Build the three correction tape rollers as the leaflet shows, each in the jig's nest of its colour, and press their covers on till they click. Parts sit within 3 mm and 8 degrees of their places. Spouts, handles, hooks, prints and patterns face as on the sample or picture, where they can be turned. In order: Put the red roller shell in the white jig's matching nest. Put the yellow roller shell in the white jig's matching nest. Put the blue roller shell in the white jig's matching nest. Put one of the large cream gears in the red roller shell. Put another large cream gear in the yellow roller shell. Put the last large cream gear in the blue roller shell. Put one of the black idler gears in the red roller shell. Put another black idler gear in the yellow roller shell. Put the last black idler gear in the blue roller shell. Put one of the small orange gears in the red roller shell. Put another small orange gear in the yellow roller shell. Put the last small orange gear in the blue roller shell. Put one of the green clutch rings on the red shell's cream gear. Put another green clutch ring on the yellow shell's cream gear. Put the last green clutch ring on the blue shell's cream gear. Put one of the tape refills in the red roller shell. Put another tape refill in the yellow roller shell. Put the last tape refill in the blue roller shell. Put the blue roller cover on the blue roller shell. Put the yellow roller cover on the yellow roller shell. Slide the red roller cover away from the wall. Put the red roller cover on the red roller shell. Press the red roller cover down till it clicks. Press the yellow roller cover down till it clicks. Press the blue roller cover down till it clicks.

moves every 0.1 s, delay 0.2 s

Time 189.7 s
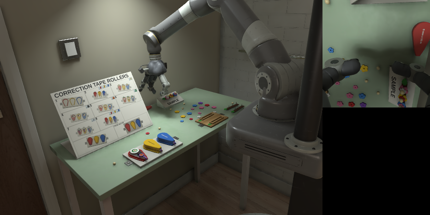C523 R487616559503600491431509572049t500463659i530623658m500535661r470624657e556507513

R499526500501489499500
R499515500501495500500
R500505500
hold
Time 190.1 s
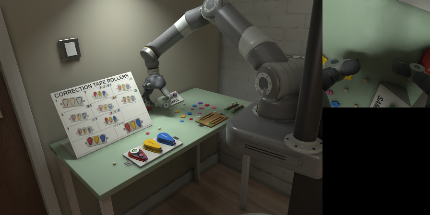C523 R486630559507599493416510553049t500463659i530623658m500535661r470624657e553513516

R501500500500500500500
R500500500
hold
R499502500
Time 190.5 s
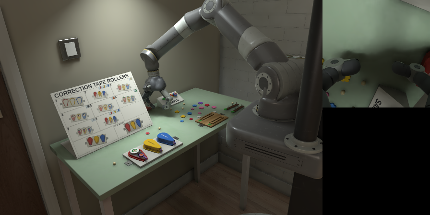C523 R486630559507600493415509552049t500463659i530623658m500535661r470624657e553513516

R497506501
R497508502
R499507501
R501504499
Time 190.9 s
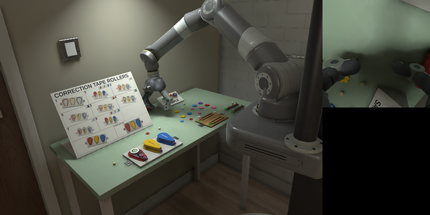C523 R486632559507600493415509552049t500463659i530623658m500535661r470624657e552515516

R503502497
R505501495
R508501493r500502498
R512501490
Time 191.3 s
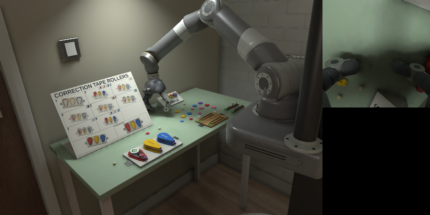C523 R486634559507600493415509552049t500463659i530623658m500535661r470624657e553514516

R514501487
R516500485i500502498r500501499
R518500484
R518500483i500503497
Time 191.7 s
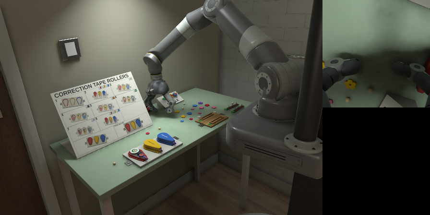C523 R491634555507600494415509553049t500463659i530623658m500535661r470625657e556510515

R519500483i500502498e513488496
R519500483i500503497
R518500483i500502498
R517500484
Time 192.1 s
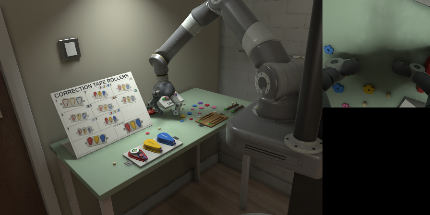C523 R500634546507600494415509552049t500463659i530624658m500535661r470625657e562502512

R515500486r500500499
R513501489
R511501490r500500499
R508500492r500502497
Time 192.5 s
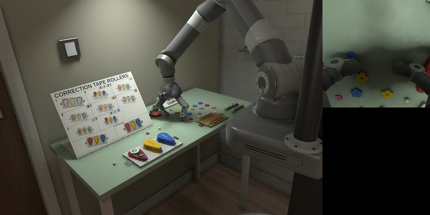C523 R506634540506600494415509553049t500463659i530623658m500535661r470624658e566498509

R505500495r500502497
R502498499r500503496
R500494501r500504495
R498489502r500505493
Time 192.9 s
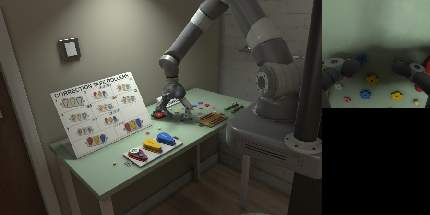C523 R509634537506600494415509552049t500463659i530623659m500535661r470622659e567496507

R497487502r500506495
R498491502
Rr500503497
Rr500499500
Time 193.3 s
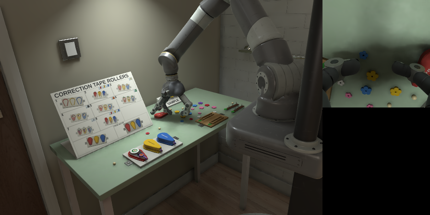C523 R509629538507600494415509553049t500463659i530623659m500535661r470624657e568494506

R500500499
R499499500
R495493503501501501500
R489486507501504502500
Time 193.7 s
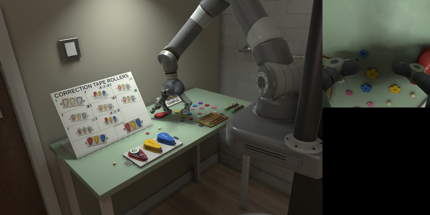C523 R509629538507600493415509553049t500463659i530623659m500535661r470624657e568494506

R477487514503509503500r500500501
R465494522505513505500e489508505
R460503525506515507500r500500501
R463509524507515507500
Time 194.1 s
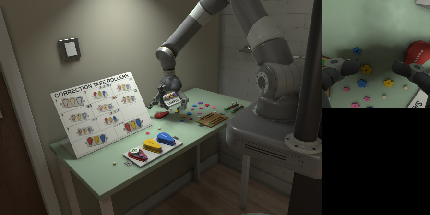C523 R501624543503600497421504561049t500463659i530623659m500535661r470625656e565495506

R475515515506511505500
R488520507504507503500r500501499
R497515503
R500506500501501501500
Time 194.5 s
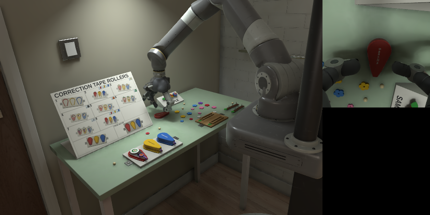C523 R488629551496600505434493575049t500463659i530623659m500535661r470623658e558500509

hold
hold
R500504501500502500500
R500509501500504500500
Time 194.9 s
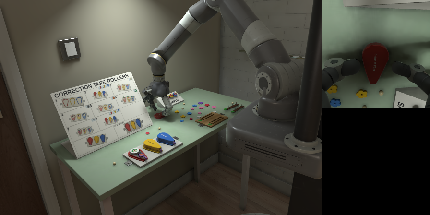C523 R487632552494600506435492576049t500463659i530623659m500535661r470623658e557501509

R500510500
R499507500
R500504500
R500503500
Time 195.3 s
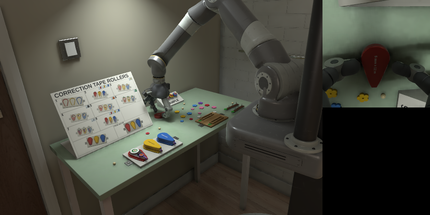C523 R487636552495600506438492578049t500463659i530623659m500535661r470623658e556503510

hold
R500501500
hold
hold
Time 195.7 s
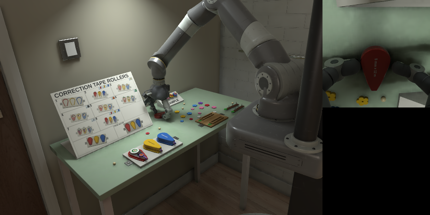C523 R487637552495600507438492578049t500463659i530623659m500535661r470623658e556503510

Rt500504499i500502498m500496499
Rt500505499m500495499
hold
Ri500502498m500494499
Rt500503499m500499499
Rt500504499i500501499m500496499r500500499
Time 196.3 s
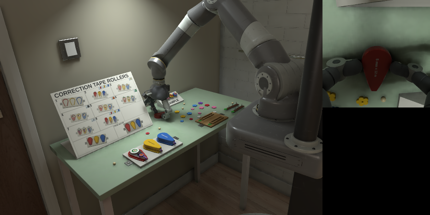C523 R487637552495600507438492578041t500466658i530622659m500531660r470623658e556503510

R500500500500501500500t500505499i500498502m500495498r500496503
Ri500495504r500494505
R500499500i500495504r500496504
R501494500i500495504r500498501
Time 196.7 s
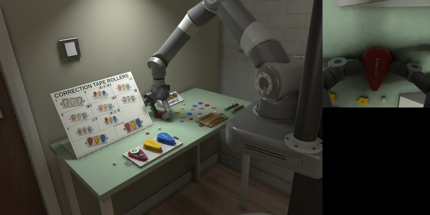C523 R487637552495600507439492578040t500468658i530619662m500531660r470616664e555503510

R501488498500501500500i500498502m500494498r500498501
R503479490501507500500t500504498i500497502r500494504
R506474481501513499500i500496502r500492505
R511477467500518499500i500496503r500492505e504473473
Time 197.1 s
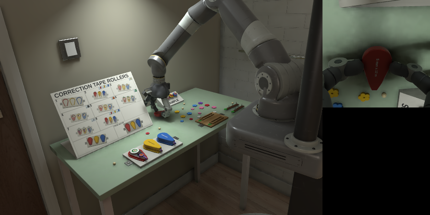C523 R488632550495600507442491581040t500468658i530612667m500531660r470613667e557499507

R514485455500522499500i500494504m500493497r500492505e502473469
R513493449500523498500i500493504r500492504
R508497447500523498500i500498501
R500500447500524498500i500498501r500496502
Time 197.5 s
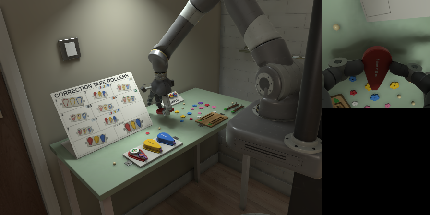C523 R493624532499600509470491595039t500468658i530606672m500531660r470603673e557487493

R492500447500523498500i500497502r500495502
R483501448499523498500
R477500451499523498500
R472500454499523498500t500504499i500499500e477505485
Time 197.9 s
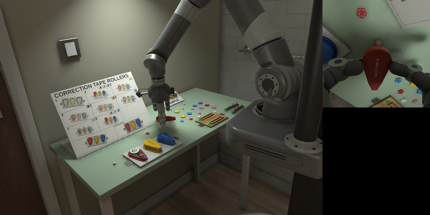C523 R490624509504600509505491599040t500468658i530602673m500531660r470596676e549483480

R469500455499523499500e476508487
R469501455499523499500e476508486
R471500455499523499500i500498501e477508484
R474500454499523499500e479508483
